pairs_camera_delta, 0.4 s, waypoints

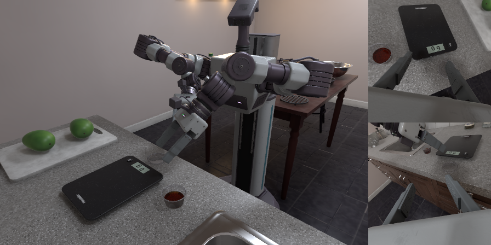R 6 4 842, -8 72 -69, -99 -2 10, 72. L -58 79 676, -66 75 11, -28 -38 88, 80. Camera 419, -3 -91 -41

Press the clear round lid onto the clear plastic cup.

R: position x=+0 y=+0 z=+0 | L: position x=-16 y=-22 z=+69 rotation rx=+0.5 ry=+4.3 rz=+2.1
